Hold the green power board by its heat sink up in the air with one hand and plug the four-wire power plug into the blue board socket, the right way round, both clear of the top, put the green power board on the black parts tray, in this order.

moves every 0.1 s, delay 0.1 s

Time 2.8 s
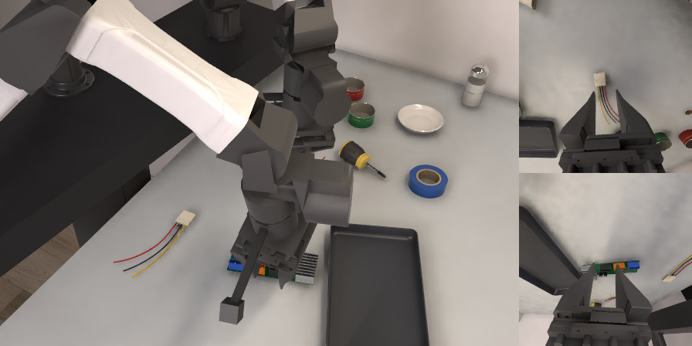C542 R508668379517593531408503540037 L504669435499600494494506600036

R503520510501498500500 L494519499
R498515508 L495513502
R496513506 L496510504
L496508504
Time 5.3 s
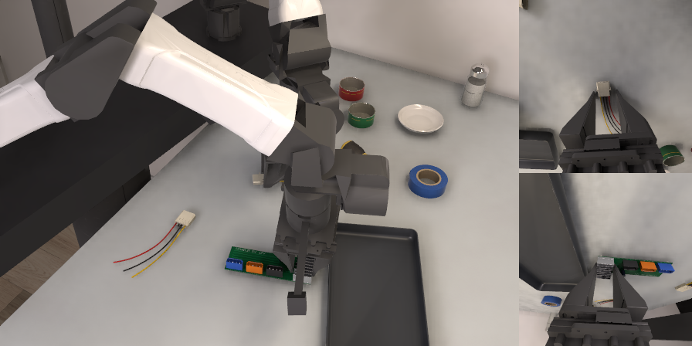C542 R520672388511593534402505519025 L503674434500600491495509600025

hold
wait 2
R497493500502503501500 L499490500493508502500
R497479497504506499500 L500474495484518502500
R497470500506508499500 L496459490477527501500
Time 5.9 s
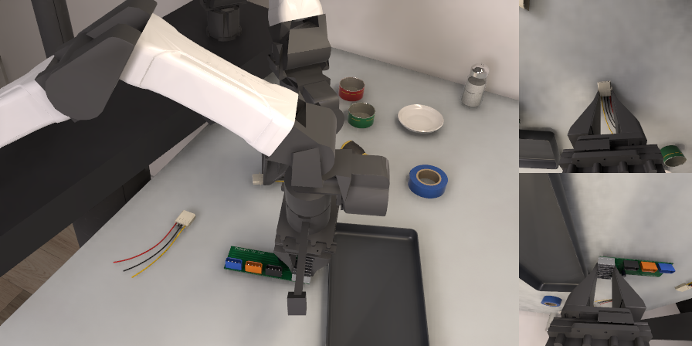C542 R520672387512593534402505520025 L503674434499599490497510599020

R498465501506509498500 L492451483473530500500
R500463502506509497500 L487447476470533498500
R499465502506509496500 L482447473470534496500
R498468503507509496500 L481447472469534494500
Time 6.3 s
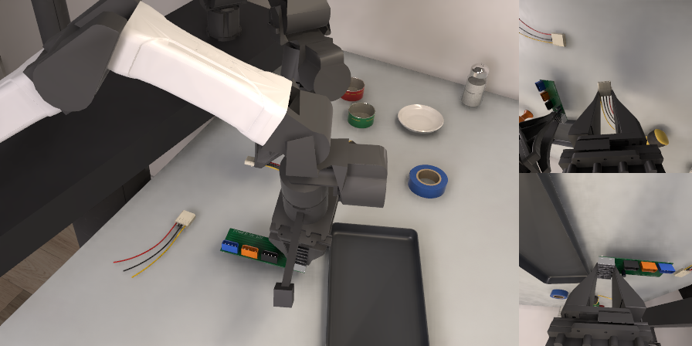C542 R518666388514591538404503528025 L501661430491594467528535590020

R498472503507509497500 L479449471470533493500
R497474505507508497500 L478450468469532491500
R496475506506508497500 L479451467468531489500
R494474506507508498500 L479451468466531487500
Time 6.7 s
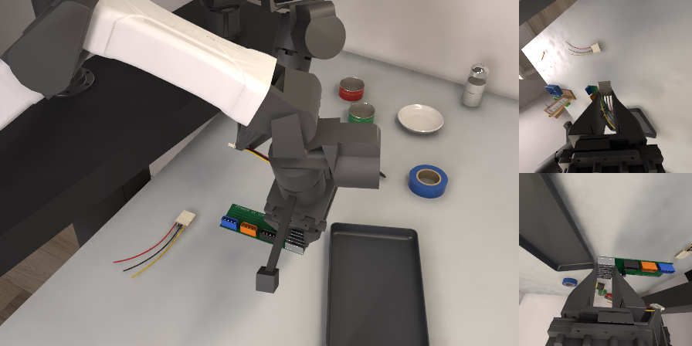C542 R518657389521588543408503539025 L493642419475576439565559547020

R494473506507507498500 L480453471465530486500
R494473506507507497500 L480460476466529485500
R492474507507507497500 L480469480466528484500
R492475509507507498500 L481481485467527483500
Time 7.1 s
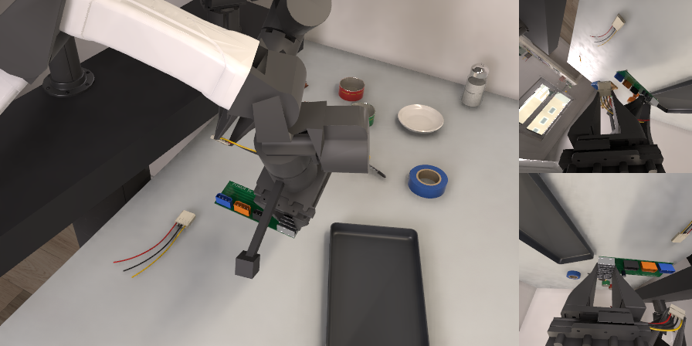C542 R515650391525584547412500547025 L486629409461554425583555496020

R492477510507507498500 L483491489468526483500
R493479509507506498500 L490495494470523484500
R493481508506506498500 L496498496473519486500
R495484507505504498500 L497503500481514490500
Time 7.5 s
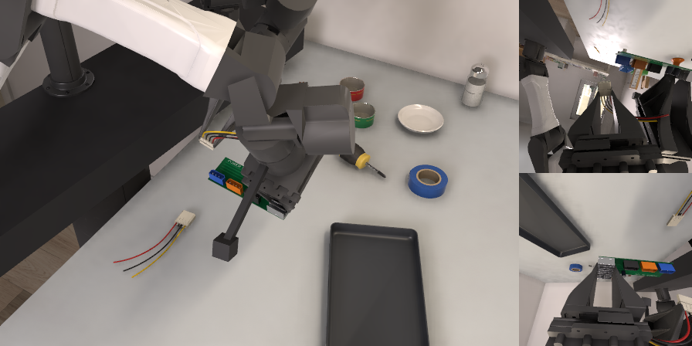C542 R511644394530581551416497554025 L482623404446532422584525452020

R497487504 L499507502489509494500
R499490503503501498500 L500508503494505497500
R500491502 L500506502497503498500
hold
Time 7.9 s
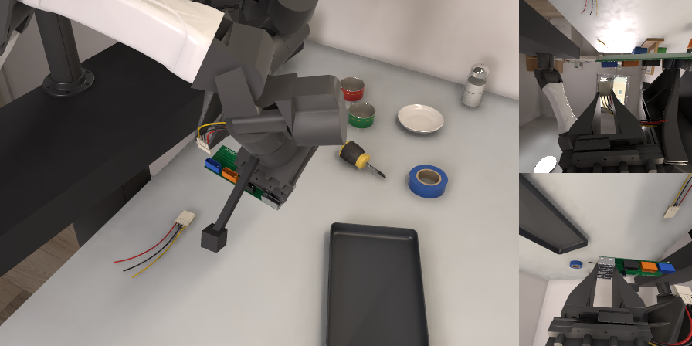C542 R510642396532579553417496556025 L481623404439523424579506438020

hold
hold
L504511502496501497500
L507516502493501494500
L508517503492501494500
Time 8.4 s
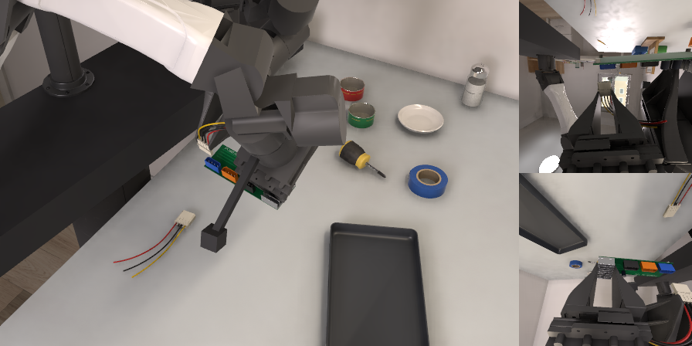C542 R510642396531579553417495556025 L481624404439522424578503438020

L505512502494501495500
L502508502496501497500
L501506502
L500506502
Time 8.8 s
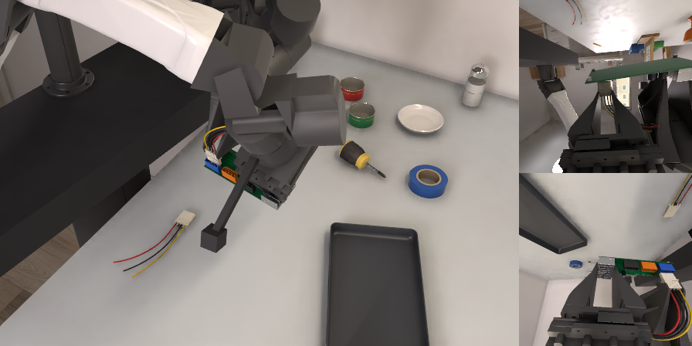C542 R510642396531579553417495556025 L483628404440520423578493438020

hold
hold
hold
L497504502500499501500
L495505502501499501500
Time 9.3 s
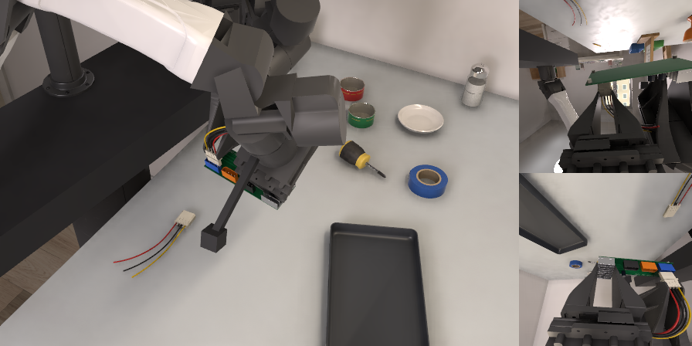C542 R510642396531579553417495556025 L483628404440520423578492438020

L499507503
L501511504502499501500
L498513503
L493514502
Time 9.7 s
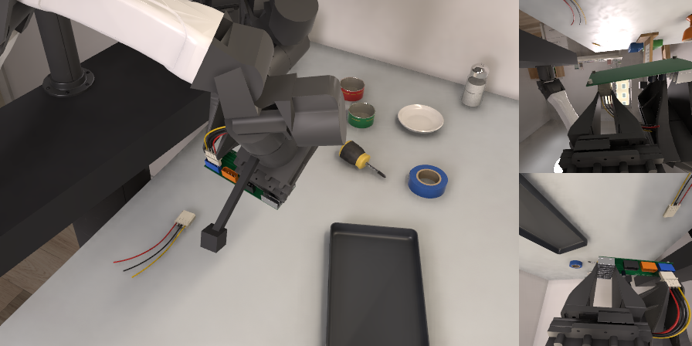C542 R510642396531579553417495556025 L483628404441519422578492438020

L496509503
R500491502 L497504505503499502500
L500506504505498504500
L503508502507498506500
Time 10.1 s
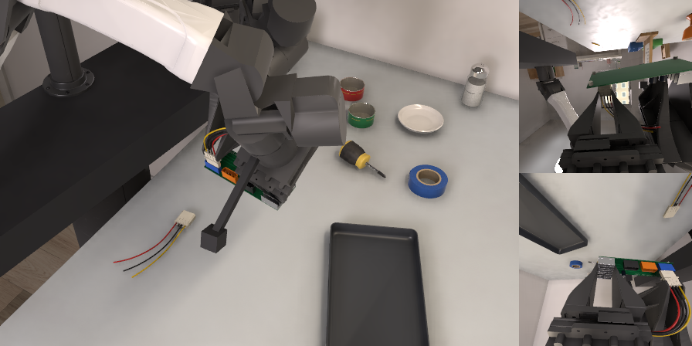C542 R510642396531579553417496556025 L482629404441518422578492439020

R500491502502501498500 L503508501506498506500
hold
hold
L502506500
